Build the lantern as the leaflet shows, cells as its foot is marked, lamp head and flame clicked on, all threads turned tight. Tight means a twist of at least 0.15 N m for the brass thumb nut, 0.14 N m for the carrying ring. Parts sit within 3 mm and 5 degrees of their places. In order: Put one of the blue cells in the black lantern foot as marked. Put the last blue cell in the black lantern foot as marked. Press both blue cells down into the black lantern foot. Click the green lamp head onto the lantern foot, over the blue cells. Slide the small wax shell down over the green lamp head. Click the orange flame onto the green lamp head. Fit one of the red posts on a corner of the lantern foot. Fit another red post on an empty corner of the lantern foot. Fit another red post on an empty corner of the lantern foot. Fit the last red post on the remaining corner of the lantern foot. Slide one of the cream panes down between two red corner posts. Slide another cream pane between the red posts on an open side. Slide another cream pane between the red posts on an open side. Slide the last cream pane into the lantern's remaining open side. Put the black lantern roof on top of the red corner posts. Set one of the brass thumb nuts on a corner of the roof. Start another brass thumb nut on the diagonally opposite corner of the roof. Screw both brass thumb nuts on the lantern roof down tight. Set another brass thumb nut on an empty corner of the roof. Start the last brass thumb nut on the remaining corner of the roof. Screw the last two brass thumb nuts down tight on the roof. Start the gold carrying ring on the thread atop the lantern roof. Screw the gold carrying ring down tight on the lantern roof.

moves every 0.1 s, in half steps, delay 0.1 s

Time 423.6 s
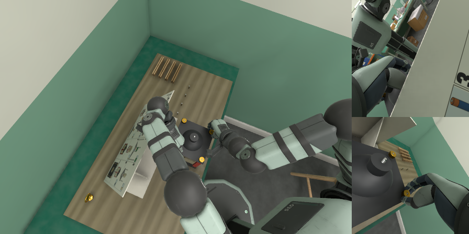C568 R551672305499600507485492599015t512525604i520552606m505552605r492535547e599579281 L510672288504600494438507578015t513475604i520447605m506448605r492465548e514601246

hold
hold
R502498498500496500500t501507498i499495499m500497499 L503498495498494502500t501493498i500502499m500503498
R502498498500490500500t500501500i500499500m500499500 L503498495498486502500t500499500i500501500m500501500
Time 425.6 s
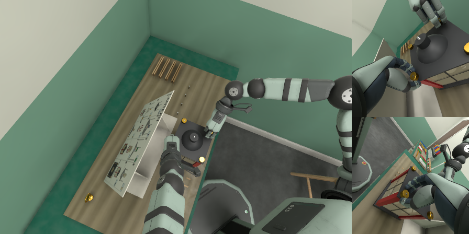C568 R551672305497600494466493406025t513520604i520558606m505558606r492534555e616593306 L510672287498600506517506402025t513480605i520442605m506442605r492466555e500579208

R504498499500410498500 L502498500502408500500
R503498497500414500500m501501500 L502498500500412500500
R503500497500420500500 L504498501500418500500
R503498497500436498500 L504498501500434500500
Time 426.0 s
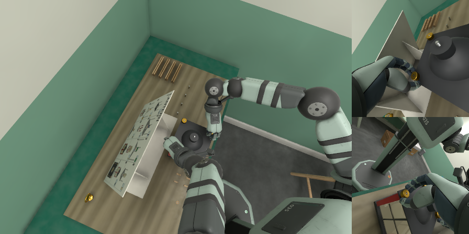C568 R551671305501600494527494404025t513520604i520558606m505558606r492534555e601601301 L510672287495600504572507430025t513480605i520442605m506442605r492466555e518573226

R502498498500456498500 L502498498502452500500
R502498498500476500500 L500500498500474500500
L500500498500490500500
hold
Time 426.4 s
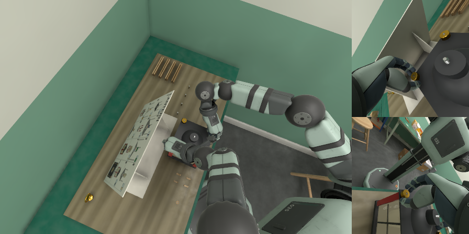C568 R551671305503600494547493412026t513520604i520558606m506559606r492534555e597603298 L510672287493600504585508448025t513480605i520442605m506442605r492466555e525573232

hold
R503500497500502500500t500501500i500496500m500498500 L502498498500502500500t500498500i500501500m500502500
R503500497500506500500t500505500i500493500m500494500 L502500500500506500500t500494500i500505500m500505500e488506499
R503500497500514500500i500493500 L500500500500512500500m500506500e481506494
R502498498500524500500t500505500i500492499m500494499 L500500498500524500500t500495500i500505500m500506500
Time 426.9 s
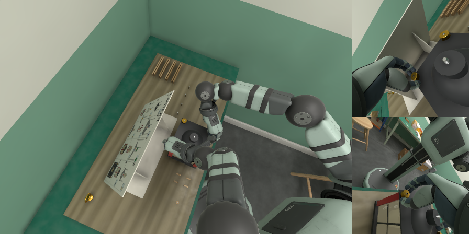C568 R551672305503600494545493411020t513522605i520554606m506555606r492534555e597603298 L510672287494600504584508446020t513477605i520445605m506445606r492466555e523574231

R502498498500544500500t500499500i500497500m500494500 L501500496500546500500t500500499i500505500m500501500
R502500498500564500500t500503499i499496499m500498499 L501500496500566500500t500496499i499502500m499503499
R502500498500580500500t501508498i499495498m499496498r500500499 L501500496500580500500t500491497i499504498m499505497r500500498e417514420
R502498498500586500500t502514496i498493497m499495497r500500497 L502500498500586500500t500486496i498506498m499507497
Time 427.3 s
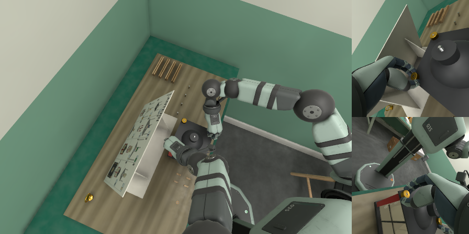C568 R551672305501600493511493401017t512523605i520551606m506552606r492534555e607598303 L510672287496600505559507420016t513475604i520446606m505447606r492466555e510574219

R502498498502592500500t502514496i498493497m499494497 L502500498500592500500i499507497r500500497
R502498498502596502500t502514496e585466521 L502498498502598500500i499507498
R502498498500602502500r500500498 L502498498502604500500r500500498
R502498500500604502500i499493498m500495498r500500498 L502498500502606500500t500489497r500500498
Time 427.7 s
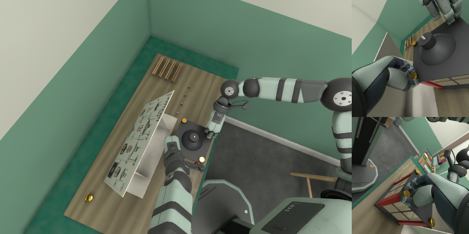C568 R551672305496600494446493416015t512524604i520551605m505551605r492534552e624590307 L510672287500600506496506400014t513474604i520447605m504447605r492466552e496583204

R502498500500606500500r500500498 L502498500502608500500
R502498498500606500500 L502498500502608500500i499506498r500500498
R502498498502606500500r500500498 L504498499500608500500
R502498498502606500500 L504498499500606500500m501505498r500500498
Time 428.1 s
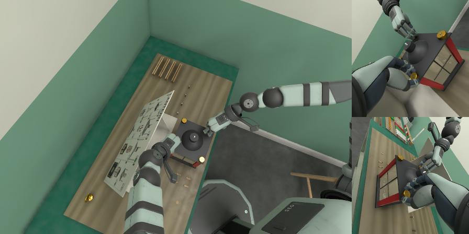C568 R551672304494600498403493477014t511524604i520551605m505552605r492534550e634583305 L510672287505600505428507431014t513474604i520447605m504448605r492466550e495588211

R502498498502606500500e461464465 L504498499500606500500
R502500498500604502500t503512497m500493498r500501499e438474464 L504498499500604500500
R502500498500602502500e421496470 L505498497500602500500t499488496r500499499
R502498498502600500500e402504460 L505498497500598500500
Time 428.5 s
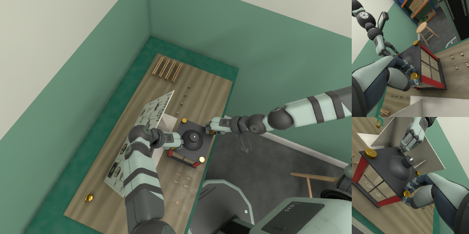C568 R551672305494600503413493549014t512525604i520551606m505552605r492534548e624577298 L510672288507600500400507500015t513475604i520447605m505448605r492466549e501594230

R502498498502596500500 L505498497500594502500
R503498497500592500500i498492497m500494497r500501499 L505498497500590502500r500499499
R503498497500582500500 L505498497498580502500
R503500497500562500500 L505498497498558500500
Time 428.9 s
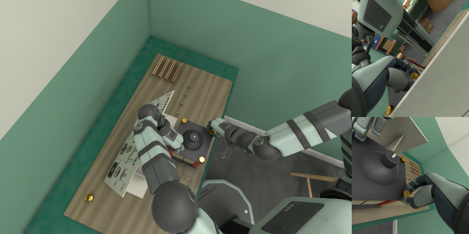C568 R551672305497600507462493592015t512525604i520551606m505552606r492535548e604578285 L510672288505600496422506562015t512475604i520447605m506447605r492465548e511600243

R503498497500540500500 L505498497500536500500
R503498497500520500500 L505498497500518500500
hold
hold
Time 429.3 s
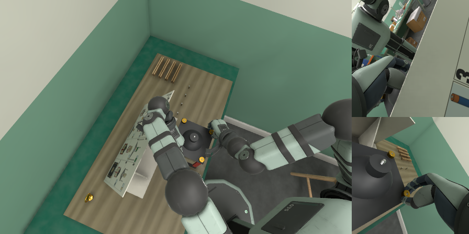C568 R551672305498600507486492599015t512525604i520551606m506552605r492536547e599580282 L510672288504600494438507579015t512475604i520447605m506447605r492464547e514601246

R504498499500494500500t502508498i499494498m500496498 L503498495500496500500t500492498i499504499m500503499
R504498499500488500500t500502500i500499500m500499500 L503498495500488500500t500498500i500501500m500501500
R504498499500470500500t500499500i500501500m500501500 L503496497500470500500t500501500i500499500m500499500
R502498498500450500500 L503498497500450502500
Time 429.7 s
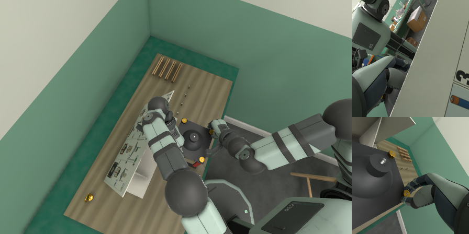C568 R551672305498600507480492598016t513524605i520552606m506553606r492536547e601579283 L510672288504600494434507575016t512476605i520447605m506447605r492464547e512601244

R502498498500424500500t500499500i500501500m500501500e576494564 L503498497500424502500i500498500m500499500
R502498498500404500500m500501500e603498578 L502496498500404500500t501500500m500499500
R504498501500398500500t499496500i500503500m500504500e607492561 L502496498500398498500t501502500i500497500m500497500
R504496499500400500500e597496544 L503496497500400500500
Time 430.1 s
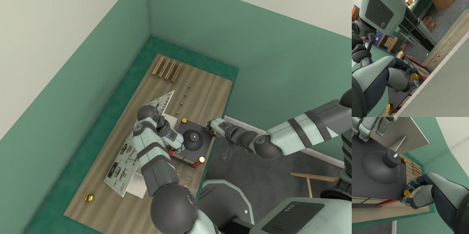C568 R551672305495600505430493571019t513522605i520554606m506555606r492536547e619576295 L510671288506600497404506527020t512478604i520445605m506446606r492464547e502595232

R502496498500400502500t500498500 L501498496500400500500
R500498500500396502500i500503500r500499503 L501498496502398500500m500498500r500500501e463476410
R502500502500390500500r500498505 L502498498502394500500i500499500r500501504
R502500502500388500500t500501500r500499506 L502498500500390500500r500502505
